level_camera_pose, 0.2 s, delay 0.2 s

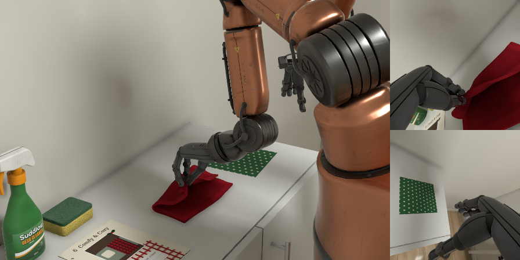R 220 526 1358, 0 100 0, -24 0 97, 81, tips 13 -10 103, 18 89 104, 3 90 105, -11 90 102. L -20 658 1236, -28 95 15, 84 32 -44, 0, tips 10 -32 105, 17 -42 105, 2 -43 106, -11 -38 103. Camera 726, 0 40 91, 100 0 0
R555632590500600500476500597081t500500500i500500500m500500500r500500500 L495664559472595515584532456000t500500500i500500500m500500500r500500500

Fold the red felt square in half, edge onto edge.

L497671552472594520577534446000t505475489i499515494m502509496r500499500
